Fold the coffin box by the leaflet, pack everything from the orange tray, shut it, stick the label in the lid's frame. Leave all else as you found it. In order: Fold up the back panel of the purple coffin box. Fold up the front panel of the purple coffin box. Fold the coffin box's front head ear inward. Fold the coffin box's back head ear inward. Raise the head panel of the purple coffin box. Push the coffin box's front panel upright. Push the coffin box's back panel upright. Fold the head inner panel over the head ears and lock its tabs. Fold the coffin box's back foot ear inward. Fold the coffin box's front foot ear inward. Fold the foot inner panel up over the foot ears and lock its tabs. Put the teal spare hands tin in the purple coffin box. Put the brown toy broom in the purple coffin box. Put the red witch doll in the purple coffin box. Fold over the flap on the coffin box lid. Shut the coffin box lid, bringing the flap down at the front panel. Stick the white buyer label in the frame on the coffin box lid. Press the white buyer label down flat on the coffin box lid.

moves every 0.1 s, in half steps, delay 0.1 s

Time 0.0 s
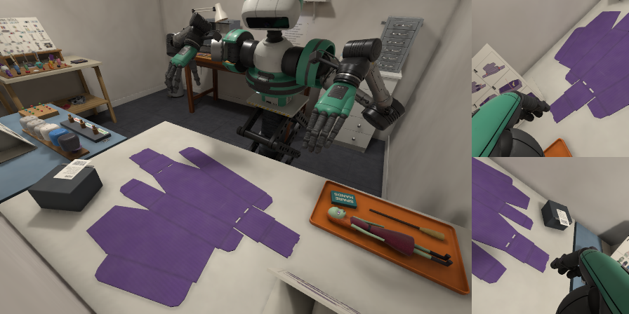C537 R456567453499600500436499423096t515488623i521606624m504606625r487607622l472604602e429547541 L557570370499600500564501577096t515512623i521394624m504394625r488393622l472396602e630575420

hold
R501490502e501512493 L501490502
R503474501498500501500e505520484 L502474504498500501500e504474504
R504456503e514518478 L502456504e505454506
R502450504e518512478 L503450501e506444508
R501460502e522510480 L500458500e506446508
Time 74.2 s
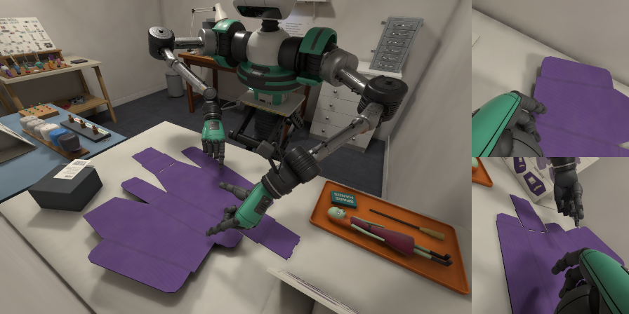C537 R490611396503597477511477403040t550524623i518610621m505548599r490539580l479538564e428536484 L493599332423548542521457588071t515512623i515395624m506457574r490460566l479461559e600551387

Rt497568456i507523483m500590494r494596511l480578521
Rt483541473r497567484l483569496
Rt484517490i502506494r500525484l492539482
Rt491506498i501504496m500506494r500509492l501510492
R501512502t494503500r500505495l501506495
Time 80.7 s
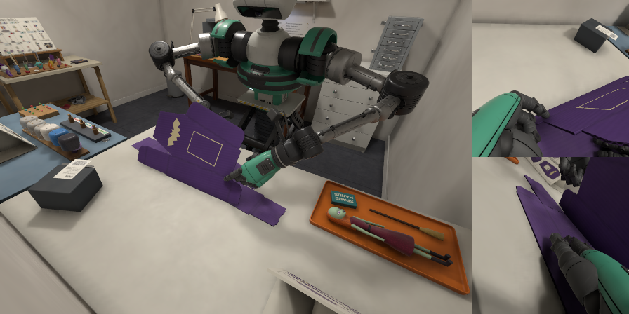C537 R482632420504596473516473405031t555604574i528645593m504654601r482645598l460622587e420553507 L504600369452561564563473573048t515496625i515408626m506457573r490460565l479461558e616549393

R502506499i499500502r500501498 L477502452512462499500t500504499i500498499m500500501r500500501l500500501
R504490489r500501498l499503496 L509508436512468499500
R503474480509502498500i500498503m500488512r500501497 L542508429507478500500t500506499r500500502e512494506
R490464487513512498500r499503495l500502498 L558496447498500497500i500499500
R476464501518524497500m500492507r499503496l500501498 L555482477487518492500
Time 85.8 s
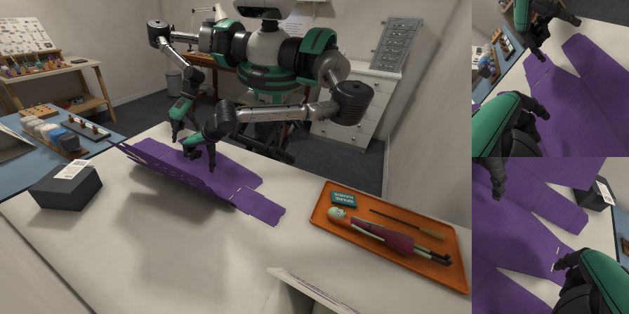C537 R454608434508599509434512426070t520490624i515605623m506543578r490540568l479538564e418532515 L476606384493599491577500437053t515500624i515407625m506457574r490460566l478461559e578553384

Rr500500498l500500498
Rt498500500l501500498
hold
hold
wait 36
R504514509497502502500t500501500i500496501 L495522494500502500500
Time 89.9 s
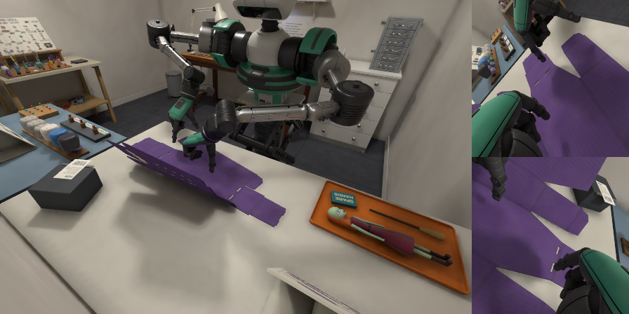C537 R454608434508599509434512426072t515488623i515605624m506544575r490540566l479539560e418532515 L476606384493599491577500437053t515500624i515407625m506457574r490460566l478461559e578553384

R507528520495502504500t500506502i500491502 L489542488500504500500
R510538527495502506500t500504501i500493502 L488554487e476518505
R509536526495502506500t500512503i500483502m500500498r500500499l500500499 L489546488498502501500
R509532518494502505500t500503500i500498500m500500499r500500501l500501500 L494536492498502501500
R505528514497502502500t500504500i500499500r500500501 L499528496
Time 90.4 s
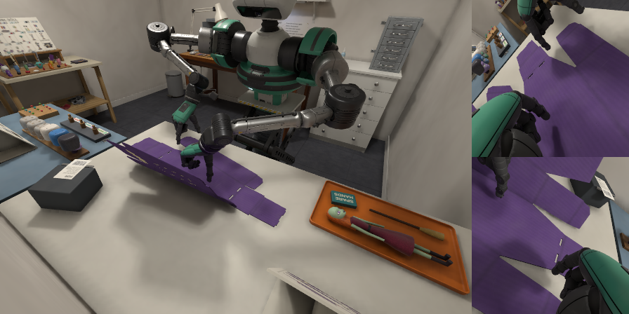C537 R455615438504600505432506427057t515496625i515591626m506544574r490540565l479539559e418537516 L473616381493599491576500435053t515500624i515407625m506457574r490460566l478461559e573557385

R502522506t500516501i501488500m500500499r500500499l500500499 L500522500
R500518503t500499499i500502499m500500501r500501500l500499500e501502492 L500520500
R500518500t500504500i500497500r500500499 L501528502
R500518500t500492499i500511499r500500501l500500501 L503534500
R497518500t500496499i500511499 L502536499
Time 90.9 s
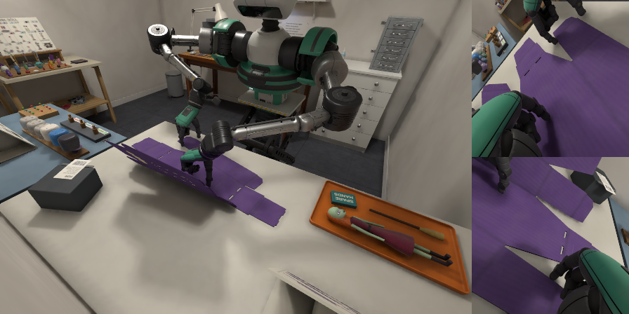C537 R456619440502600502432503427049t515502625i515588626m506543574r490540566l479539560e418538515 L473618381491599491576501435054t514501624i515408625m506457574r490460566l478461559e573559386

Ri501512499 Lt501498501
Ri501512498 Lt502498501i501498500
Li501497500
Ri501508498 Lt502497501
R495516496t500506500i500495500 Li501496500
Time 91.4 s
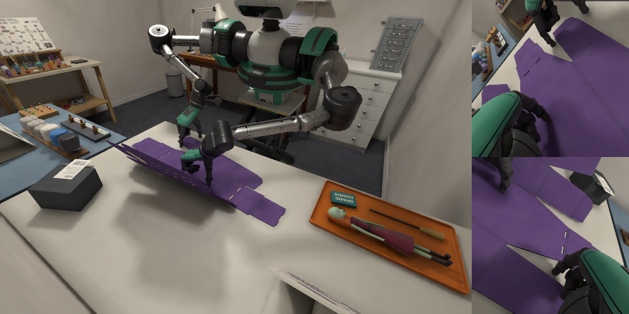C537 R456620440501600501432502427059t515497624i515599625m506544574r490540566l479539560e418538515 L473618382491599491576501435054t514501624i514409625m506457574r490460566l478461559e573559386

R495516496t500509496i500487493
R495518496t500512489i500484490 Lt502497500
R497518500t500510490i500484493 Lt502496500i501496500
R497514500t501516498i502483502m500500498r500500498l500500498 Lt502496500
R499510498t501518495i503480497m500500497r500500497l501500497 Li501495500
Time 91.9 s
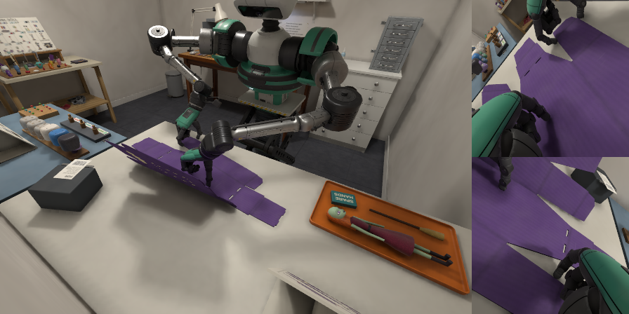C537 R456621440502600502432503427039t515511615i514586615m506544574r490540566l479539560e418539514 L473618381491599491576501435053t515501624i515408626m506457574r490460566l478461559e573559386

R498514501t501514494i503484495m500500497
R500520500t501514492i502484493m500500497r500500497l501501497
R499518498m500500497r500500497 Lt502496501i501495499
R498516497m500500497l500500498
R498518497t502515496i502480497m500500497r500501498l500500498
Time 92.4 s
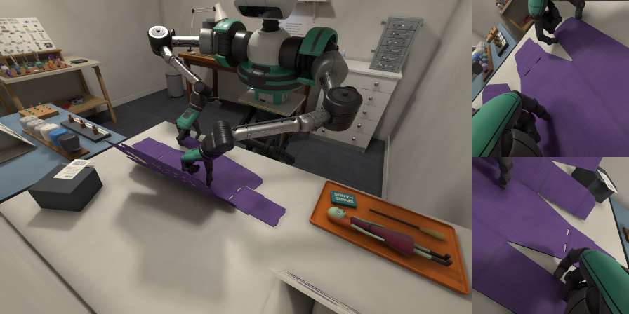C537 R456622440502600502432503427037t514513614i515586614m506544569r490540561l479540555e418539514 L473618381491599491576501435053t515500624i515407626m506457574r490460566l478461559e573559386

R497520500m500500497r500501498 Li501495499
R497520500t502517496i503479497l500501498
Rt502519495i503479496m500501498r499501498
Rt502519495m500501498r499501498l500501498
Rt502518496i503480497m500501498r500501498 Lt502496501
Rt502516496i503481497m500500498r500501498l500501498
Ri502482498 Li500495499
Rt502515497i502483498m500500499
R499518498t501514497r500501499
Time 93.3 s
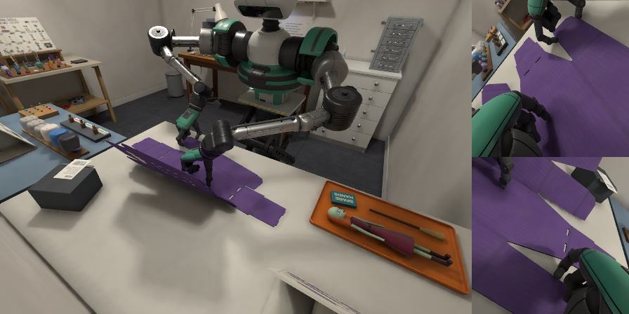C537 R456622440502600502432502427038t515511613i515585613m506545563r490542557l478542551e418540514 L473618381491599490576500435053t515500625i515407625m506457574r490460566l478461559e573559386

R499508498508500494500i501484498
R498498497513500488500 Li501494500
R495494496522500479500t501513497
R492492493527502475500i502485498 Lt502495501
R491492492530502473500e503480488 Li500494499
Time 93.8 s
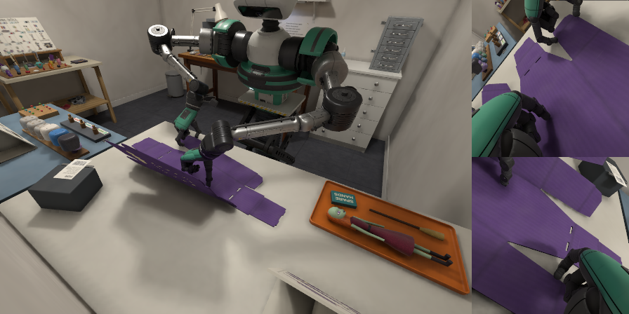C537 R456620440514598516433521429038t515512613i515585614m506545563r490543556l478542551e418537515 L473618381492599490576500435056t515501625i515403625m506457574r490460566l478461559e573559386

R493492490530500473500i502484498e502480486 Lt501494501i500506501r500500499
R492492489529500471500e502486486 Lt500486500i500516501m500500497r500500497l501500498
R492492489529500471500 Lt501475500i501526501
R492492489530500473500 Lt501471500i501530500m500500497r500500497l501500497
R490494487530500473500 Lt502474500i502526500m500500497r500500497
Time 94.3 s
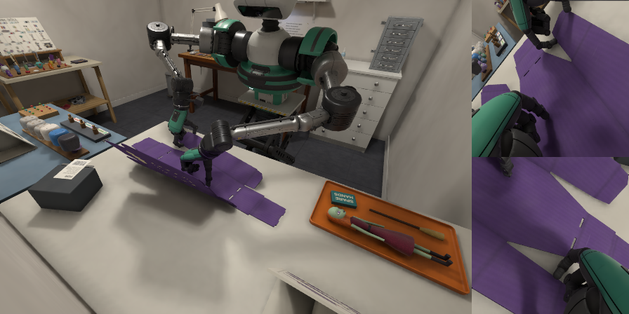C537 R455617439535585538442552438038t515512613i515585614m506545563r490543556l478542551e419535510 L472618382491599491576501435044t514494625i514413626m506456571r490460563l479461557e573559386

R490496487530500473500 Lt502482500i502518500m500500497r500500497l501500498
R490496487530502473500 Lt502491500i502507500m500500497r500500497l500500498
R490496487528500474500t501514497i501483497 Lt502497500i502501500m500500497r500500497l500500498
R490498487530500473500 Lt501502500i501498500m500500497l500500498
R490500487530500473500e514516455 Lt501505500i501496500m500500497r500499498l500499498
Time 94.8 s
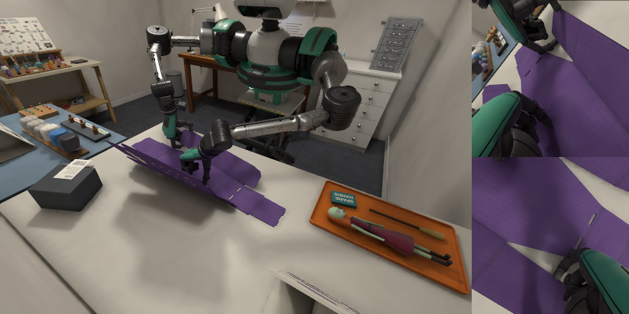C537 R453614437552564556456577453038t515512613i515585614m506545563r490543556l478542551e421538502 L472618382491599490576500435037t514489625i514417626m506456566r490460559l479460554e572559386

R489502488528500474500e515516454 Lt502506500i501495500m500499499l500499499
R492506493520500483500 Lt502507500i501494500m500500501r499499501l500499501
Rt502515497 Lt502508500i501493500m500500503r499499502l500500502
R502504499505500496500t500502499i501493499 Lt501509500m500500504r500500503l500501503
Rt499487501i499509500m500499508r500498507l501498506 Li500492500r500500503
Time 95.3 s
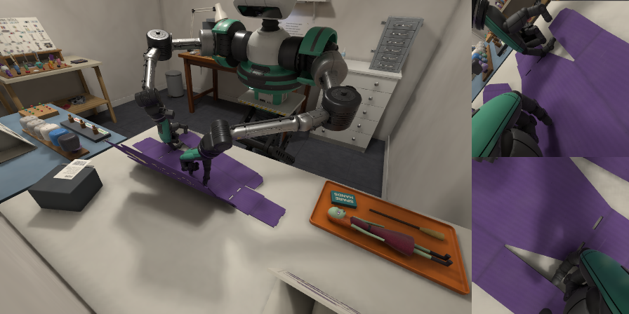C537 R452614436558553562464585461018t516526610i516573612m506545563r490543556l478542551e423540495 L472618382491599491576501435037t514489625i515417626m506456568r490459560l478460555e573559386

Ri499511500 Lm500500503l501501502
Ri499510499 Lr500500502
Rt500496500i500508499m500500505 Lt501510500m500500502l501500502
Rr500500502l500500502 Li500491500r500501502
Rm500500503 Lm500500501l500500501
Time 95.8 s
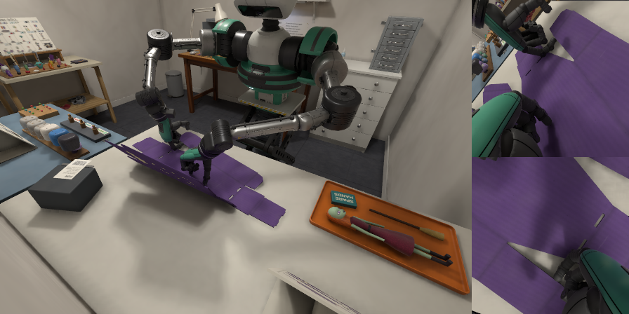C537 R453613437558553562464585461035t515512611i515581611m506543574r490541564l479539558e423540496 L472618382491599491576501435037t514489625i515417626m506456572r490460564l479461558e572559386

R496506495501500502500t500501500i500502500r500499503l500499503 Lm500500501
R500488497495502506500t500501498i500502499l500500501
R504470499488502514500l500500501
R510470503480504523500i500499499
R514486505476504528500i500498500
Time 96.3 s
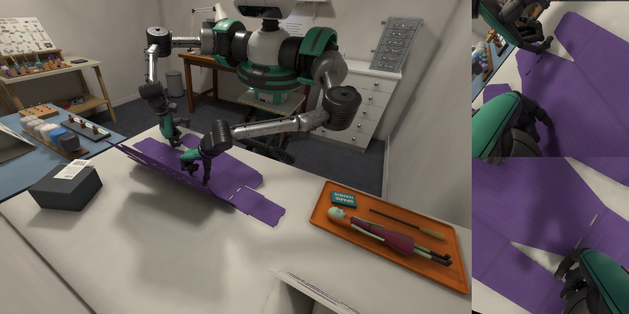C537 R454609437552566555454576454035t515513609i515582610m506544574r490540566l478539560e421536500 L473618382491599491576501435037t514489625i515416626m506456572r490460564l479461558e573559386

R514500505475506531500 Lm500500501
R514504505475506531500
R516504505473506530500e496478528
R516504505473504530500e498478521
R516504505474504529500
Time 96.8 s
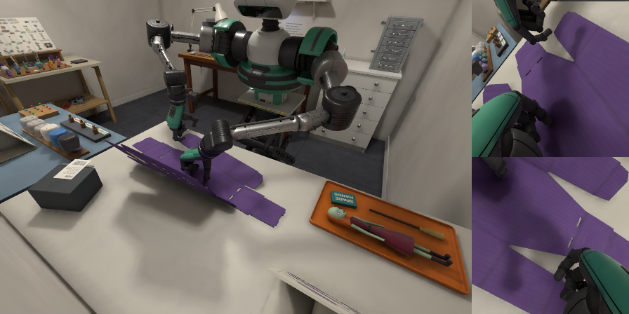C537 R458610438535586536436551443034t515513609i515581611m506544574r490540566l478539560e420530508 L472618382491599491576501435038t514489625i515416626m506456573r490460564l479461558e573559386

R516506505474506529500
R516506505474506529500
R515506506475506531500
R516506505475504531500
R516508505474504532500
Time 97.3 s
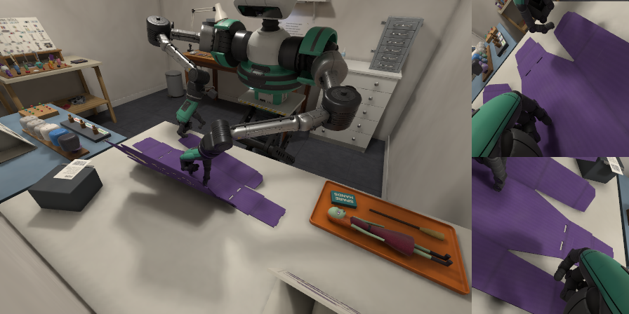C537 R461611440512598514424518438034t515513609i515581611m506544574r490540566l478539560e420529508 L472618382491599491576501435038t514489625i515416626m506456573r490460564l479461558e573559386

R516508505473506530500e509502461
R516510505474506529500e515504446
R515516504475504531500e516518438
R511526502475504531500e523530428
R504540495481502524500
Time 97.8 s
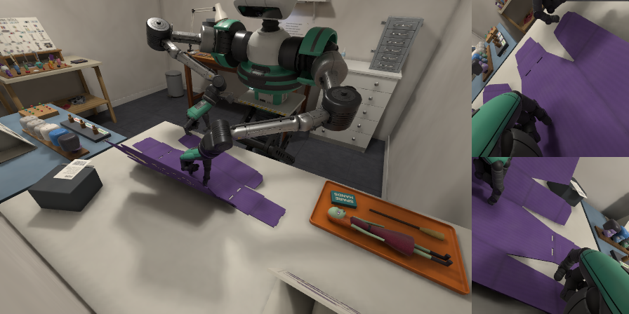C537 R465614441486598490421483441034t515513609i515581611m506544574r490540566l478539560e424532495 L472618382491599491576501435038t514489625i514416626m506456573r490460564l479461558e573559386

R494548489488502517500
R486538481
R481518472497500502500
R487506465500500500500
R497502460
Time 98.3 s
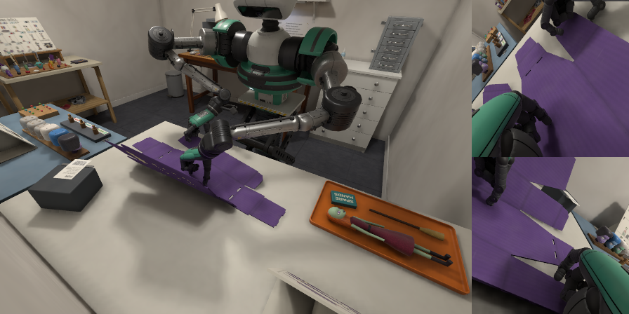C537 R462620435478596484423473443034t515513609i515581611m506544574r490540566l478539560e426538488 L472618382491599491576501435038t514489625i514416626m506456573r490460564l479461558e573559386

R515502456e518500467
R530502453
R537502453
R537500453
R533496453500498497500
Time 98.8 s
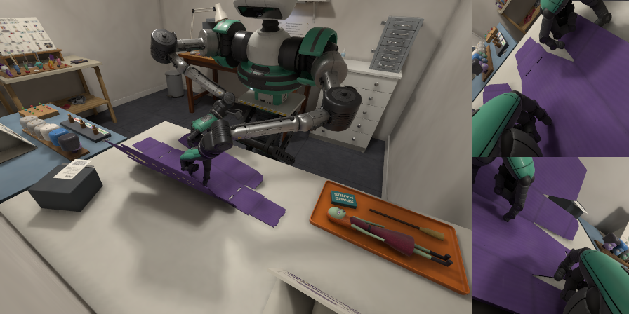C537 R469620426478596485422473443034t515513609i515581611m506544574r490540566l478539560e432540479 L472618382491599491576501435038t514489625i514416626m506456573r490460564l479461558e573559386

R529492456502498496500e524500472
R519494471e516494481
hold
hold
hold
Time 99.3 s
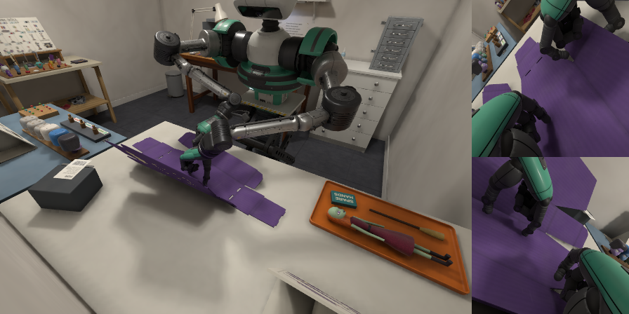C537 R474619421480597485423475442034t515513609i515581611m506544574r490540566l479539560e435540475 L472618382491599491576500435040t514490625i514412626m506456573r490460564l479461558e572559386

hold
hold
R496504495
R495506494
R494506492
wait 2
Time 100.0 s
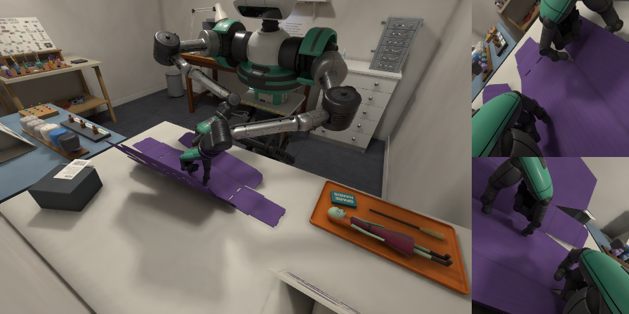C537 R473619420480597485423475442034t515513609i515581611m506544574r490540566l478539560e435540475 L472618382491599491576500435040t513489625i514412626m506456573r490460564l479461558e572559386

hold
R491484484505492494500
R481464472510484487500
R469456458514480482500
R463464453516480481500e471462549
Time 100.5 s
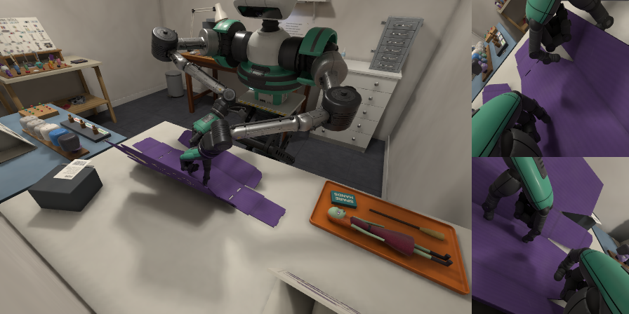C537 R470613415489599490427485433035t515512610i515581611m506544574r490540566l479539560e431535481 L472618382491599490576500435040t513489625i514412626m506456573r490460564l479461558e572559386

R456476448512486486500e482474533
R452486446507492492500t500502500e494486515
R452502449500498500500e496500505
R453510450494500505500e502506496
R460518460492500509500t500502499
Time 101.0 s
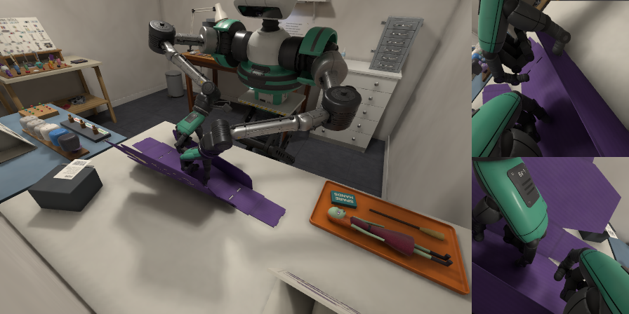C537 R460611404492599492431488429035t516512610i515581611m506544574r490540566l479539560e429532485 L472618382491599490576500435040t513489625i514412626m506456573r490460564l479461558e572559386

R469522468492500509500
R475526474492500509500t499503499
R480528477492500506500
R482526483
R484524489498502504500t501503500
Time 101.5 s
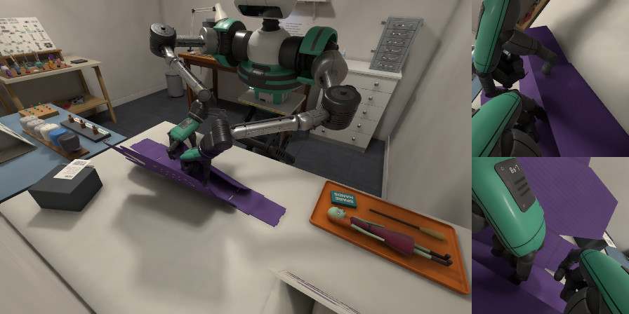C537 R457613400487598486432481429034t514513608i515581611m506544574r490540566l479539560e429535483 L472618382491599490576500435042t511490625i513409626m506456573r490460564l479461558e572559386

R486522491500502503500
Rt502503501
hold
Rt502502502
hold
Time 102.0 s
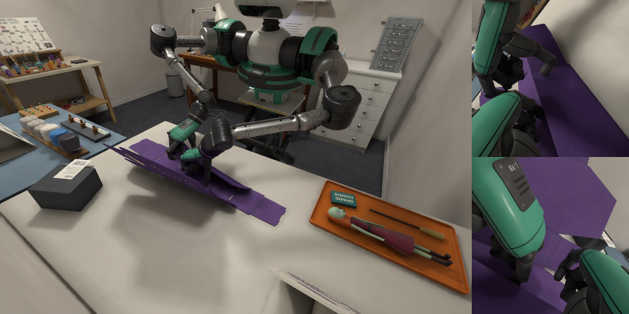C537 R456614400486598486432481430034t514513608i515581611m506544574r490540566l479539560e430535483 L473618382491599490576500435049t512496624i512408625m506456573r490460564l479461558e572559386

R500510503503500498500t502502503
R520490523510502490500e496484508
R541484542515500486500e496478511
R555486554513500488500e496484511
R555478554508498491500e497486510
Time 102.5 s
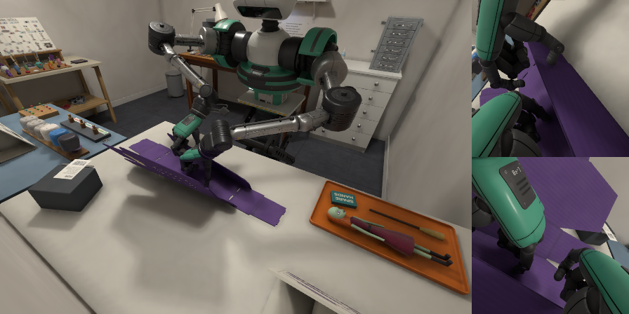C537 R463611408494600494430491429032t516515611i515581611m506544574r490540566l479539560e428532485 L472618381491599490576500435050t514498624i513408626m506456573r490460564l479461558e573559386

R542450546t500499500e494468519
R516436535503488498500t499498499
R491448529502476499500
R475470531502466499500
R467476529500462500500
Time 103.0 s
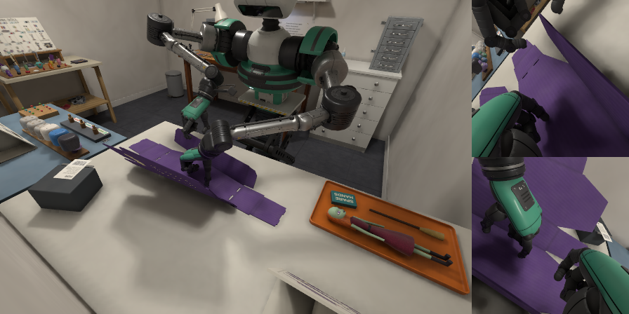C537 R466599419496600494444493418034t515513610i515581611m506544574r490540566l479539560e424525496 L472618381491599490576500435050t513497624i513408625m506456573r490460564l479461558e572558386

R466476528500460500500
R467478527500460500500
R467476527499460498500
R467476527499462498500
R473482520499470498500e498500574 Le501512502
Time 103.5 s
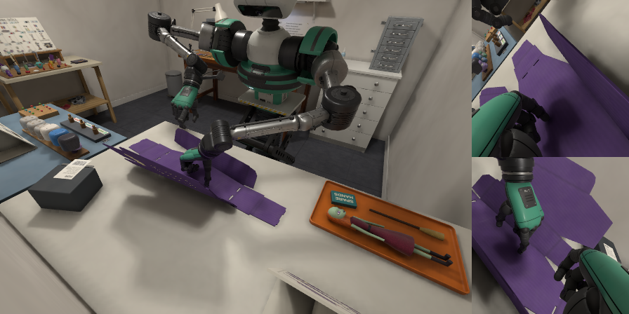C537 R459593426498600493471492404034t515513610i515581611m506544574r490540566l479539560e419526521 L472618381491599490576500435050t513498624i513408626m506456573r490460564l479461558e572558386

R484492509500484500500
hold
hold
hold
hold
Rt500498503i499503505
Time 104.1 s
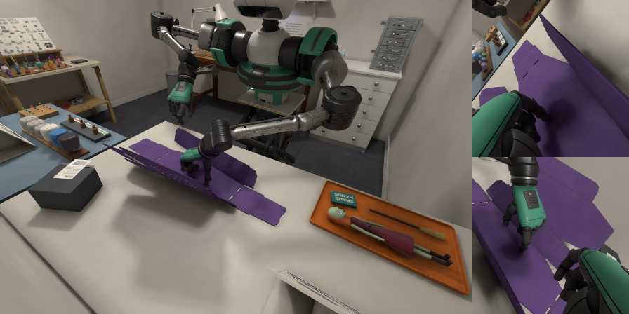C537 R457591428498600492478492403035t515513610i515581612m506544574r490540566l479539560e419525526 L472618382491599490576500435050t513498624i513408625m506456573r490460564l479461558e572558386

Rt503492510i499511511
Rt500484514i500519513
Rt500479510i501517508
Rt498483504i501513502
Rt500491500
Rt499496499
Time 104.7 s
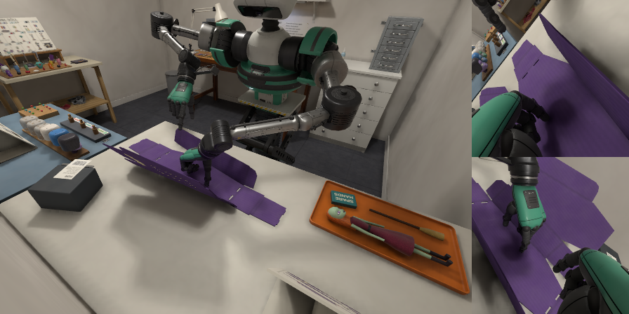C537 R457591428498600492478492403071t516489623i515606624m506544574r490540566l479539560e419525525 L472618382491599490576500435050t513498624i513408625m506456573r490460564l479461558e572558386

hold
R498502497499498498500t499502501i500497501 L506532498
R492502509496488495500t500508501i500492502 L504518502
R484502522493480490500t500511501i500489501 L502504509502502496500
R479502533490476487500t500513501i500487501 L507500532
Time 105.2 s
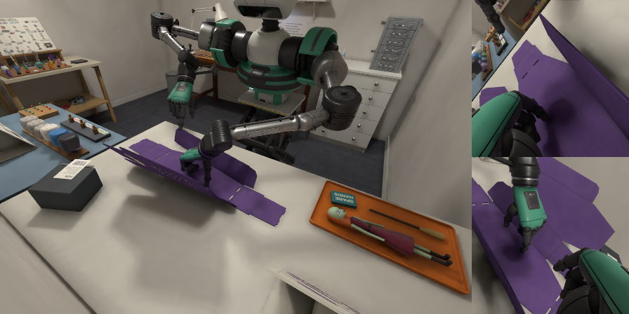C537 R457592429501600491483491402064t515493624i515600625m506544574r490540566l479539560e419528532 L473618382492599491576500435050t513497625i513408625m506456573r490460564l479461558e573558386

R480500537490474487500t500512500i500488500 L513498560l500500501
R483498538490472487500t500512500i500488500 L519498576t501501500i502499500m500500501r500500502
R483498535489474488500t500512500i500488500 L519498576t500501500l500500501
R481500534489474488500t500512500i500488500 L520498570e522490496
R481504534490474487500t500511500i500489500 L523500560e522490496
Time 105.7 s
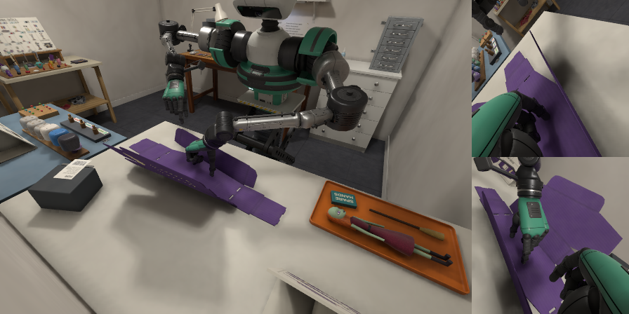C537 R453591437514598484504483401036t515512625i515581625m506544574r490540566l479539560e424537551 L476618397493599491575499434053t515499625i515407626m506456574r490460566l478461559e578557385

R481502534490474487500t500508500i500495500 L525500551e523492498
R484500532492474489500t500502500i500496500 L525500541
R491500522492482493500t500502500 L519500526
Rt500505499i501491499m500500499r500500499l500500499 L506500505
R502510499t500502500i500499500m499500500r499500500l501500500 L492498466
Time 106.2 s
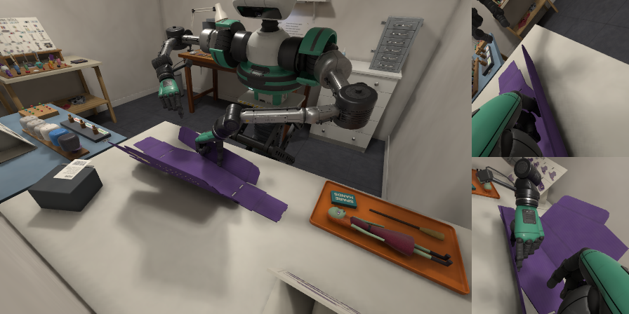C537 R450591444526595481520475405023t515520625i515572626m506544574r490540566l479539560e427541559 L481618407493599491575499434053t515499625i515407626m506456574r490460566l478461559e582556385

R505518496i500501500m500500501r499500500 L481496432
R506522495m500500501r500500501 L476496411500498500500
R508520494t500499500 L477500412
R506520495 L482520429
R508520497 L486540448e476514505
